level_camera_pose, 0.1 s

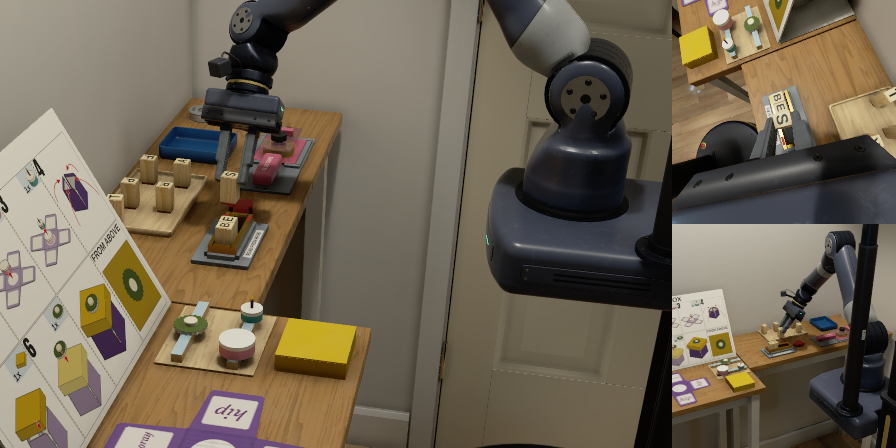R -119 656 1482, -13 83 -55, -98 -1 21, 23. Base. Camera 763, 2 44 90, 100 -5 0
R470664621487583445402499521023 B500500500

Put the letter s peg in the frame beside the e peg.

R471671620491583445401499515000
